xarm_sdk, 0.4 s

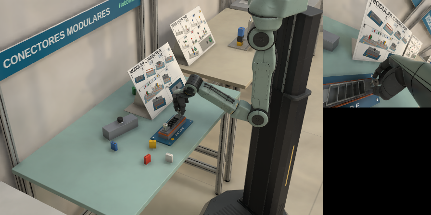R 246 -346 83, 0 0 -100, -27 -96 0, 16, tips 13 38 148, 31 78 150, 7 68 147, -13 52 67. Base. Camera 1388 1144 1335, -47 -69 -55, -82 57 -1
arm.set_servo_cartesian([245.7, -345.6, 83.3, 179.8, 0.1, -15.8])
arm.set_gripper_position(118)
arm.move_thumb(12.8, 37.8, 148.2)
arm.move_index(30.7, 77.8, 150.5)
arm.move_middle(7.3, 68.0, 147.1)
arm.move_ring(-13.4, 52.2, 67.3)
base.move(0.0, 0.0, 0.0)

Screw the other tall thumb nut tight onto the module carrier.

arm.set_servo_cartesian([247.2, -346.5, 82.8, 179.9, 0.2, -15.6])
arm.set_gripper_position(262)
arm.move_thumb(21.8, 28.1, 148.3)
arm.move_index(30.6, 82.6, 150.5)
arm.move_middle(8.5, 81.6, 150.1)
arm.move_ring(-13.3, 48.5, 78.2)
